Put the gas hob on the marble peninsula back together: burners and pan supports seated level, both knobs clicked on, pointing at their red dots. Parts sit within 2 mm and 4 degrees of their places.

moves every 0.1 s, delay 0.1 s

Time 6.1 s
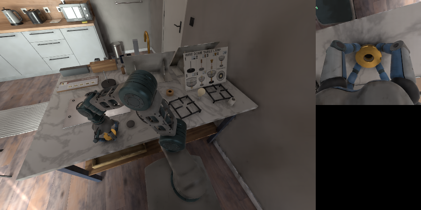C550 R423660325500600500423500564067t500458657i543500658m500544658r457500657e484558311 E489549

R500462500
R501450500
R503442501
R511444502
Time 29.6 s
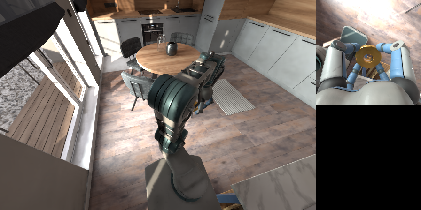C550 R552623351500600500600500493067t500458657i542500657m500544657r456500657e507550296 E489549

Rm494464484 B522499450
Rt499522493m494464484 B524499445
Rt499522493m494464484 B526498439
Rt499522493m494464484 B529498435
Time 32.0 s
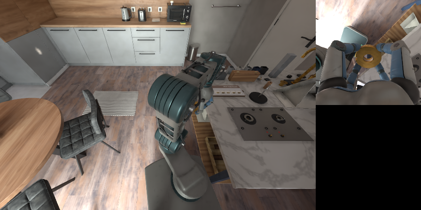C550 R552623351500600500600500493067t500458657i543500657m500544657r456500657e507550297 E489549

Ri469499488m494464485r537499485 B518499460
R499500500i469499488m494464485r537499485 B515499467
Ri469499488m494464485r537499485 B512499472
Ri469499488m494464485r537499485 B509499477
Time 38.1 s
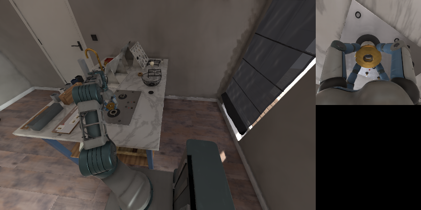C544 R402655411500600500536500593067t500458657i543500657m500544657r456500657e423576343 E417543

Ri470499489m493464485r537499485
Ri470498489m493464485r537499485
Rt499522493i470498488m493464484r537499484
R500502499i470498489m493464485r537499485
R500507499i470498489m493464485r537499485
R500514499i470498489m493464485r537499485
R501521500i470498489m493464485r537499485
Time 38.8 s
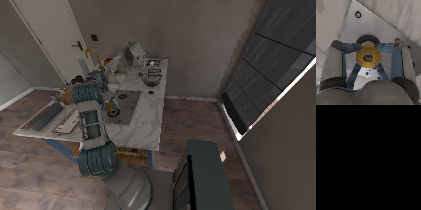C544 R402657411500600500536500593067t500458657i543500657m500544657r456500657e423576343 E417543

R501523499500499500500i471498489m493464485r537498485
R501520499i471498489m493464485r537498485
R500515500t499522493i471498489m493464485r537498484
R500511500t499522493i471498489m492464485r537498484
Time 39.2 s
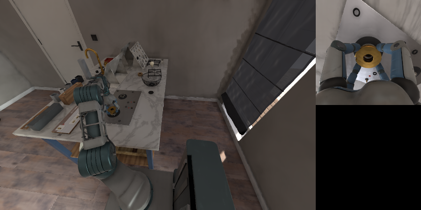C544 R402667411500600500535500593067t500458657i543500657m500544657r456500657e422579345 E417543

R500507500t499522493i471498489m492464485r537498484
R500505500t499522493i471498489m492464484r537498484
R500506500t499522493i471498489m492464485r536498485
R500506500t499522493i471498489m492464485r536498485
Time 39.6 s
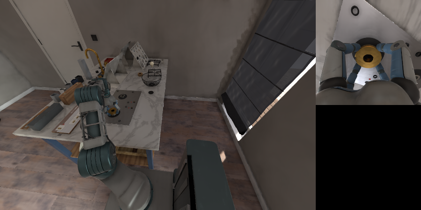C544 R402669411500600500535500593067t500458657i543500657m500544657r456500657e422580346 E417543

Rt499522494i471498489m492464485r536498485
Rt499522494i471498489m492464485r536498485
Rt499521494i471498489m492464485r536498485
R500504500t499522493i471498489m492465485r536498485
R500501500t499522493i471498489m492465485r536498485
R500497500t499522493i471498489m492465484r537498484
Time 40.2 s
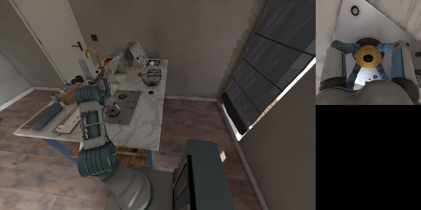C544 R402669411500600500535500593067t500458657i543500657m500544657r456500657e422580346 E417543

R500494500t499522493i471498489m492464484r537498484
R500493500t499522493i471498489m492464484r537498484
R500495500t499522493i471498489m492465485r537498484
Rt499522493i471498489m492465485r537498484
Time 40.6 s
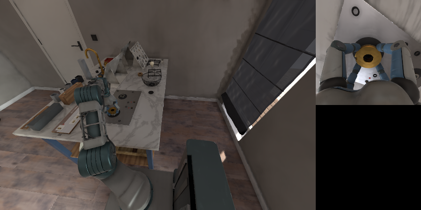C544 R402667411500600500536500593067t500458657i543500657m500544657r456500657e422579345 E417543

Rt499522493i471498489m492465485r537498484
Rt499522493i471498489m492465485r537498484
Rt499522493i471498489m492465485r537498484
Rt499522493i471498489m492465485r537498484
R500501499t499522493i471498489m492465485r537498484
R501503500t499522493i471498489m492465485r537498484
R501505500t499522493i471498489m492465485r537498484
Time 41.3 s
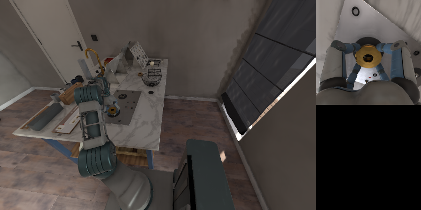C544 R402667411500600500536500593067t500458657i543500657m500544657r456500657e422579345 E417543

R501506500t499522493i471498489m492465485r537498484
R500506500t499522493i471498489m492465485r537498484
R500505500t499522493i471498489m492465485r537498484
R500504500t499522493i471498489m492465485r537498484
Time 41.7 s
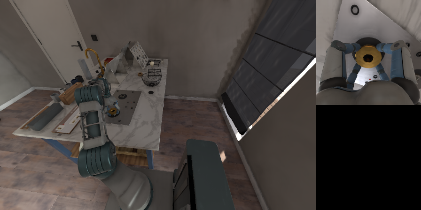C544 R402670411500600500536500593067t500458657i543500657m500544657r456500657e422580346 E417543

Rt499522493i471498489m492465485r537498484
Rt499522493i471498490m492465485r536498485
Rt499522493i471498490m492465485r536498485
Rt499522493i471498490m492465485r536498485
Rt500514497i482499495m497478493r523499493
Rt500502499i497500499m499496499r504500499
Rt500498500i502500500m500502500r498500500
Rt500496500i504500500m500504500r496500500
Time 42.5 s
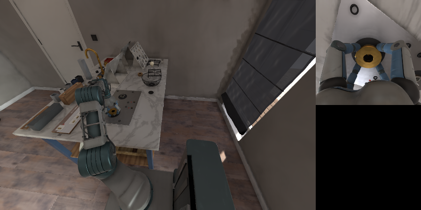C544 R402671411500600500536500593069t500457657i544500657m500545657r455500657e422580346 E417543

Rt500492500i507500500m500507500r492500500
R500501500t500487500i513500500m500512500r488500500
Rt500490500i510500500m500509500r491500500
R500500500t500495500i506500500m500505500r495500500
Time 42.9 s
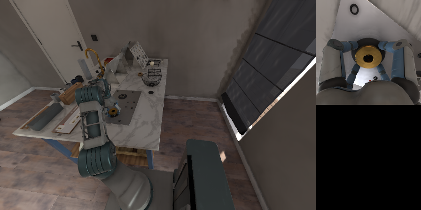C544 R402671411500600500536500593088t500447657i553500657m500553657r447500657e422580346 E417543

hold
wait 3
R500494500t500498500i502500500m500502500r498500500
R500486500
R500474500
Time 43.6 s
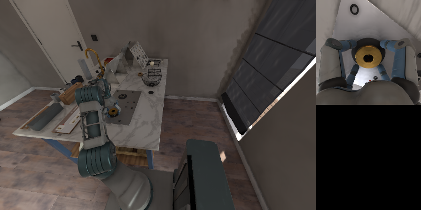C544 R402670411500600500536500593093t500444657i556500657m500556657r444500657e422580346 E417543

R500463499
R500453496
R499448491500499500500e502485485
R499453480499496500500e501482477
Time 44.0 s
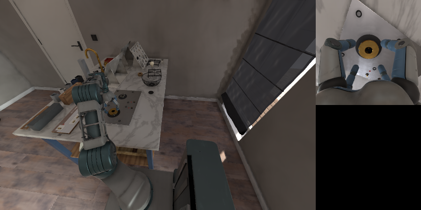C544 R402655410500600501536499593096t500442657i557500657m500558657r442500657e423575342 E417543

R498463468499494500500e501478469
R498476454499492500500e500475457
R497488444499491500500
R496495438500490499500
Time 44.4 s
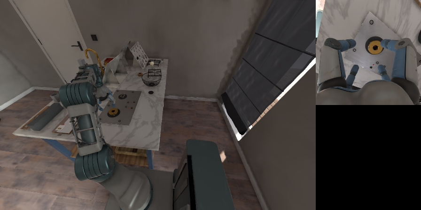C544 R402638394499600500526500597097t500442657i557500657m500558657r442500657e424563322 E417543

R497499437500489499500
R497500437499489499500
R497500437499489499500
R496500437499489499500
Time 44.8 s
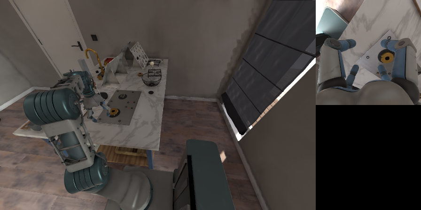C544 R400637367500600501510499599097t500442657i557500657m500558657r442500657e425555297 E417543

R496500437499490500500
R497500438499490500500
R497501440499489499500
R497501446499490499500
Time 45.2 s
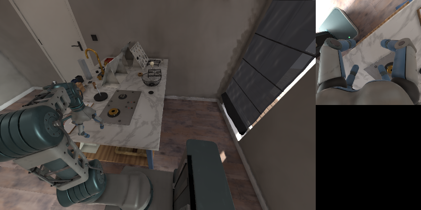C544 R399637343499600501497499600097t500442657i557500657m500558657r442500657e429552279 E417543

R498500453499492499500
R499500463499494499500
R498500471499495500500
R498501481499497500500
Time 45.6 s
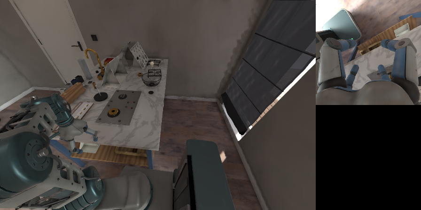C544 R398637323500600501484499599097t500442657i557500657m500558657r442500657e434552263 E417543

R499500488499498500500
R500500495
hold
hold
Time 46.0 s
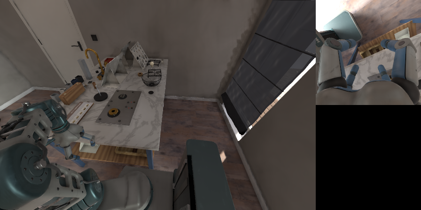C544 R398637317500600501481499598097t500442657i557500657m500558657r442500657e436552259 E417543

R500500500
hold
B502500500
B506500500
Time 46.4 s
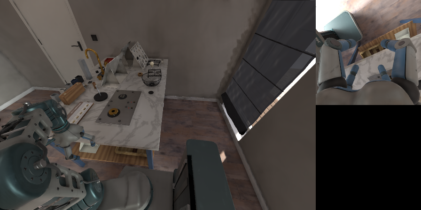C544 R398638317500600500481500598097t500442657i557500657m500558657r442500657e436552259 E417543

B511500500
B516500500
B520500501
B523500501
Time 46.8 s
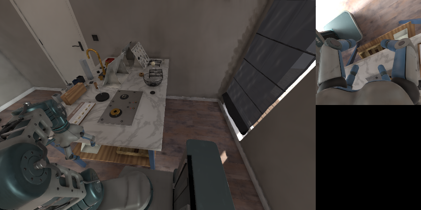C544 R398638317500600500481500598097t500442657i557500657m500558657r442500657e437552259 E417543

B528500501
B532500501
B536500501
B540500501
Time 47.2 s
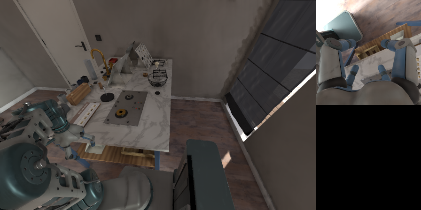C544 R398638317500600500481500598097t500442657i557500657m500558657r442500657e438552259 E417543

B544500500
B547500500
B550500500
B553500501
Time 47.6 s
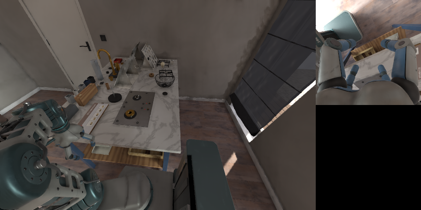C544 R398638317500600500481500598097t500442657i557500657m500558657r442500657e439552259 E417543

B556500501
B559500501
B562500501
B564500501
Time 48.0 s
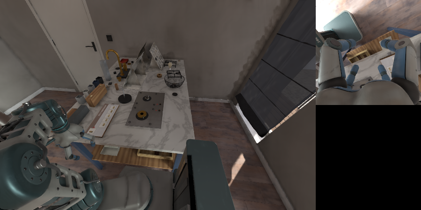C544 R398638317500600500481500598097t500442657i557500657m500558657r442500657e440552258 E417543

B566500501
B568500500
B569500500
B570500501
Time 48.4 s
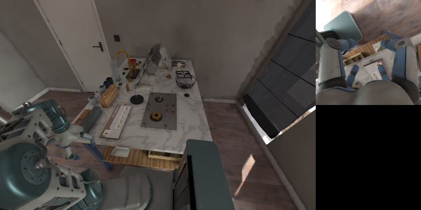C544 R398638317500600500481500598097t500442657i557500657m500558657r442500657e440552258 E417543

B571500501
B572500501
B573500501
B573500501
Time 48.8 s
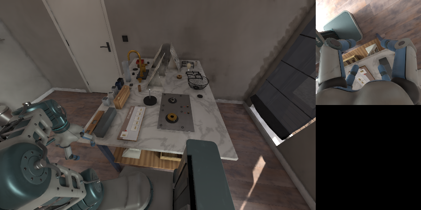C544 R398638317500600500481500598097t500442657i557500657m500558657r442500657e436552259 E417543

B573500501
B572500500
B572500500
B571500501
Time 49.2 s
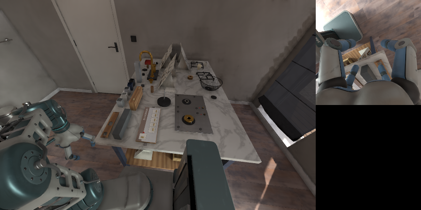C544 R398638317500600500481500598097t500442657i557500657m500558657r442500657e440552258 E417543

B569500501
B568500501
B567500501
B565500501
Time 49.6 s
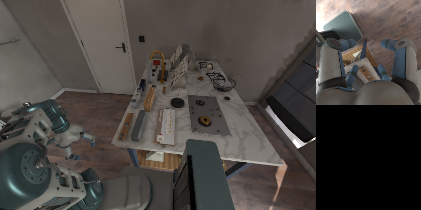C544 R398638317500600500481500598097t500442657i557500657m500558657r442500657e436552259 E417543

B562500500
B559500500
B557500500
B555500501
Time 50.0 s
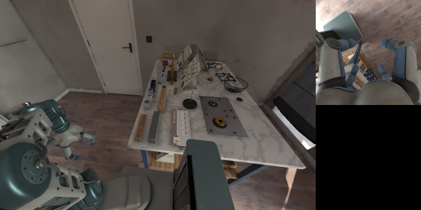C544 R398638317500600500481500598097t500442657i557500657m500558657r442500657e436552259 E417543

B552500501
B548500501
B544500500
B541500500
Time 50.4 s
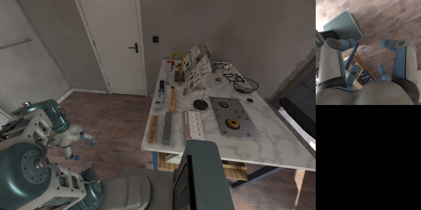C544 R398638317500600500481500598097t500442657i557500657m500558657r442500657e436552259 E417543

B537500500
B533500501
B529500500
B525500500
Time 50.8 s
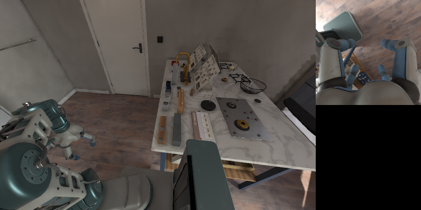C544 R398638317500600500481500598097t500442657i557500657m500558657r442500657e436552259 E417543

B521500500
B517500500
B512500500
B508500500
